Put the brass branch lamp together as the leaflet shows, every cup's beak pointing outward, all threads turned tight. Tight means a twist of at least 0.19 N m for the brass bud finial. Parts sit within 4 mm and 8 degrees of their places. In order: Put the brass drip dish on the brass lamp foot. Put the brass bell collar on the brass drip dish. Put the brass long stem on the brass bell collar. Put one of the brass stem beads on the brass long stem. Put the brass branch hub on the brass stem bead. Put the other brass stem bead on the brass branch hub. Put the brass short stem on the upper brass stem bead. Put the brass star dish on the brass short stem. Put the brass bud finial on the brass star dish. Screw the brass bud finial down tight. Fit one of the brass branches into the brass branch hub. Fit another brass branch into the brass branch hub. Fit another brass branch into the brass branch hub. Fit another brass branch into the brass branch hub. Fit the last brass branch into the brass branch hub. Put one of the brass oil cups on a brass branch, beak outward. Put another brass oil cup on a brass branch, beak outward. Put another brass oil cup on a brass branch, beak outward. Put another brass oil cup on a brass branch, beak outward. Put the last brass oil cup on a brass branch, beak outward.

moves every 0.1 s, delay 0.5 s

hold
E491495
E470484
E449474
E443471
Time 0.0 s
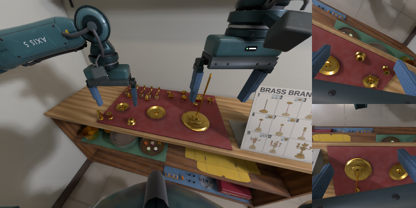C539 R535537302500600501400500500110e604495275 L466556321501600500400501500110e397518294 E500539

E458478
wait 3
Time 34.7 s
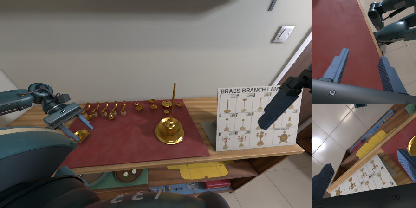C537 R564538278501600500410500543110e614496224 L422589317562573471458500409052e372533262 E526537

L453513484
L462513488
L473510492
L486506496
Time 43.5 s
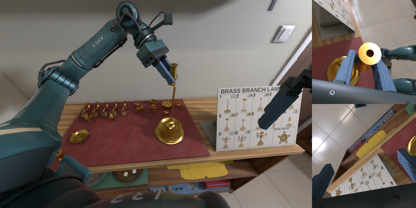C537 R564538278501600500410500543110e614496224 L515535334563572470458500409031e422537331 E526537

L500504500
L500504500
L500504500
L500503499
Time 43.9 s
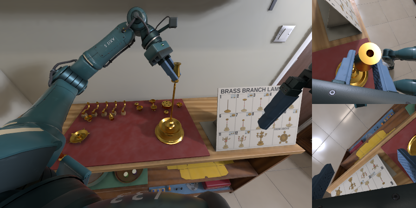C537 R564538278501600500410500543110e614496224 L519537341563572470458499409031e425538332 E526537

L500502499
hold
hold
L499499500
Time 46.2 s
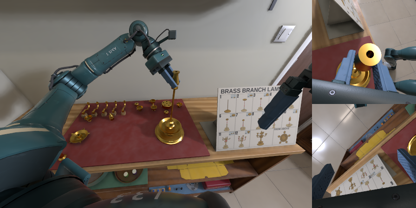C537 R564538278501600500410500543110e614496224 L519545342563572471458500409031e423541331 E526537

L499552499e491518494
L499553500e493519494
L499552500e494518494
L499549500
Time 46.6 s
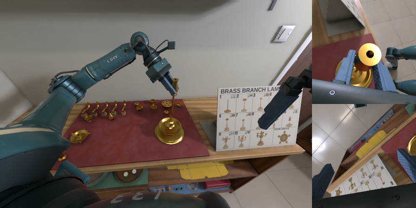C537 R564538278501600500410500543110e614496224 L519555342563572471458500409031e421545330 E526537

L499535499
L499519499
L499507499500501500500
hold
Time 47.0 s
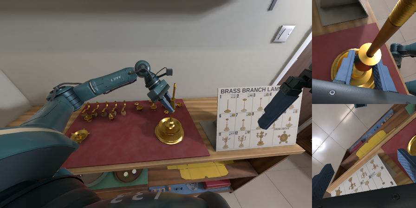C537 R564538278501600500410500543110e614496224 L519581342563572471458500409031e417555327 E526537

hold
L499502499500500500518
hold
hold
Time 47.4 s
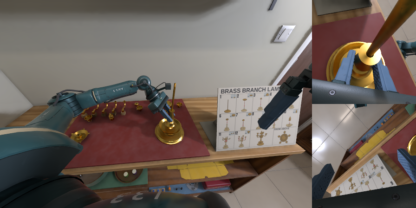C537 R564538278501600500410500543110e614496224 L519591342563572471458500409031e416559326 E526537

hold
hold
hold
L494495503
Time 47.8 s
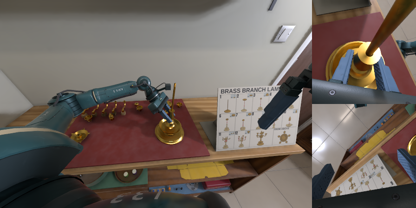C537 R564538278501600500410500543110e614496224 L519591342563572471458500409045e416559326 E526537

L488491506
L484488508
L483487509500499500500
L484489510500494500500
L487492512500487500500
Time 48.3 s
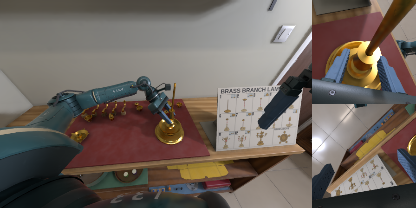C537 R564538278501600500410500543110e614496224 L518591342563572471458500409049e415559326 E526537

L492498519500476500500
L497506528500467500500
L502515538500463499500
L506522545500463499500
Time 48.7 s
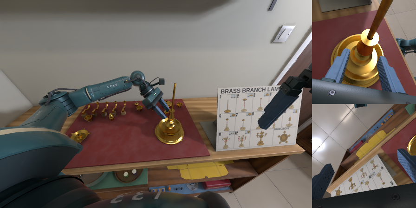C537 R564538278501600500410500543110e614496224 L511585346564572473462500408049e410556324 E526537

L510528547500466500500
L512530546500470500500
L510525538501475500500e522509511
L507519528501481500500
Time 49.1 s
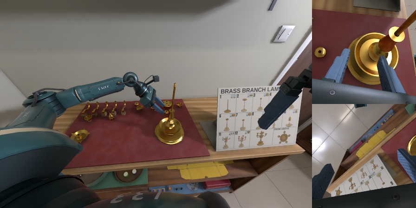C537 R564538278501600500410500543110e614496224 L509587356570572500499500400049e405554320 E526537

L504510515501490500500
hold
hold
hold
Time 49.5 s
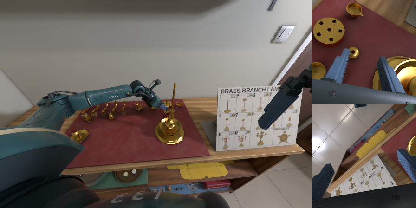C537 R564538278501600500410500543110e614496224 L513600378561572534550500413049e412559324 E526537

L503510500
L505520500
L505523501
L505521502
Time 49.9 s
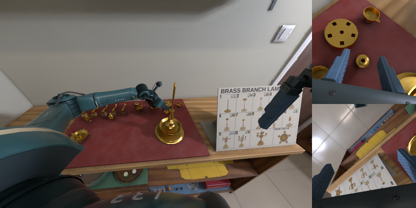C537 R564537278501600500410500543110e614496224 L514602381557572540557500418049e415560325 E526537

L504519502
L503514502
L502507501
hold
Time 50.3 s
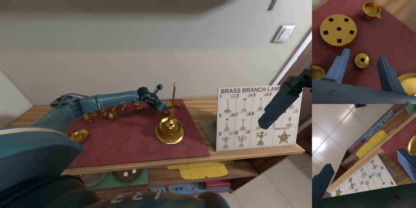C537 R564537278501600500410500543110e614496224 L515608382557572540557500418049e416562325 E526537

hold
hold
hold
L500500500500499500460
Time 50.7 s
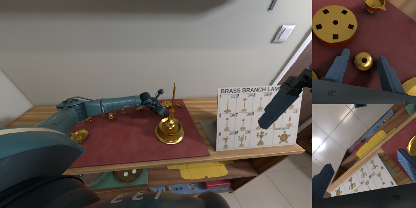C537 R564537278501600500410500543110e614496224 L517615382557572540557500418049e419565325 E526537

L500500500500499500460
L500500500499500500460
L500500500500500500462
hold
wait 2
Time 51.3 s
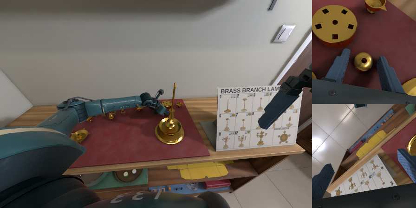C537 R564537278501600500410500543110e614496224 L517615382557572541558500418043e419566325 E526537

hold
L500492500
L500482500
L499471500500501500500
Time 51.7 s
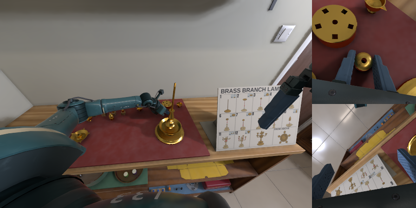C537 R564537278501600500410500543110e614496224 L517615382557572541558500418030e419566325 E526537

L499464498
L499456495500502500500
L500452492500502500500e495479503
L502450489500502500500e498478504
L503451487500502500500
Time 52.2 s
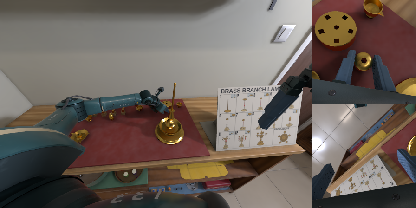C537 R564537278501600500410500543110e614496224 L517610382557572540558500418030e419564326 E526537

L504452485500503500500
L505452484
L506453482500502500500
L506454480500503500500
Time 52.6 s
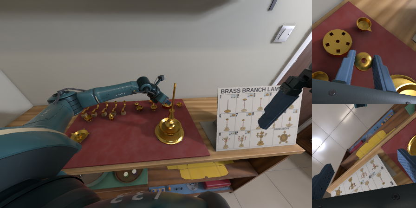C537 R564538278501600500410500543110e614496224 L517590380558572539556500417030e416557327 E526537

L507454479500503500500
L508455478500503500500
L509458474500503500500e511478504
L509461470500503500500
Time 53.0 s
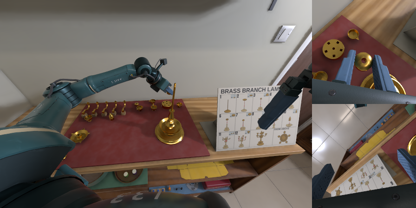C537 R564538278501600500410500543110e614496224 L519569373559572537553500415030e417549328 E526537

L508470463500504500500
L506479456499504500500
L503489452499504501500
L501495453500504501500
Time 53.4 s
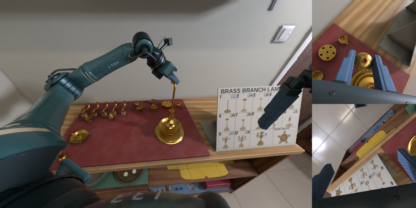C537 R564538278501600500410500543110e614496224 L522549363561572534549500413030e420542330 E526537

L500500461500504500500
L499502472
L499501486
hold
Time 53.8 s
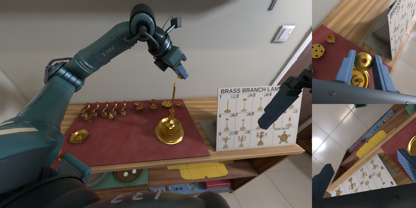C537 R564538278501600500410500543110e614496224 L525536343563572530543500410030e425533331 E526537

L500500499
L500500500
hold
hold
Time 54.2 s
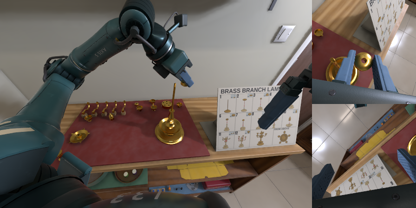C537 R564538278501600500410500543110e614496224 L525536330564572528540500408030e425532331 E526537

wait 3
L496501510
L491502520
L489503525
L489503525
L491504520500500500500
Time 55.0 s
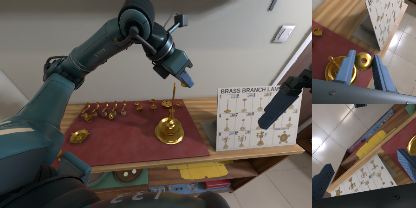C537 R564538278501600500410500543110e614496224 L525536330564572528540500408030e425532331 E526537

L494505514
L497505508
L499505502
L500505500
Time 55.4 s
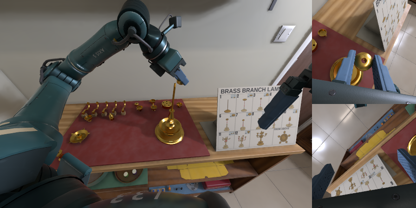C537 R564538278501600500410500543110e614496224 L521537338564572527540500408030e420535330 E526537

L500504500
L500504500
L500504499
L500503499
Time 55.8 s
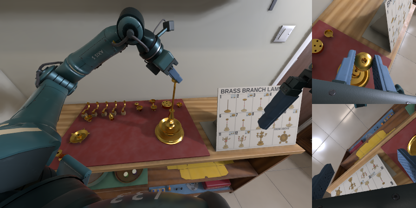C537 R564538278501600500410500543110e614496224 L519539344564572527539500408030e418537329 E526537

hold
hold
hold
L501504500
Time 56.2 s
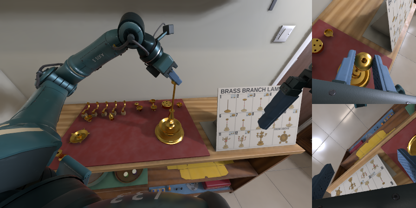C537 R564538278501600500410500543110e614496224 L519542344564572528540500408030e417538329 E526537

L502508500
L501509500
L500506500
L498505499
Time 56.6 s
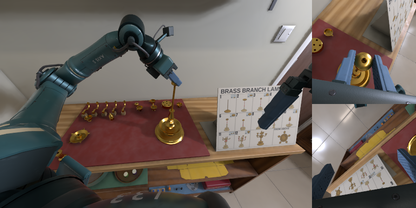C537 R564538278501600500410500543110e614496224 L519542344564572528540500408030e417538329 E526537

L497506498499501501500
L498506499
L501504499
hold
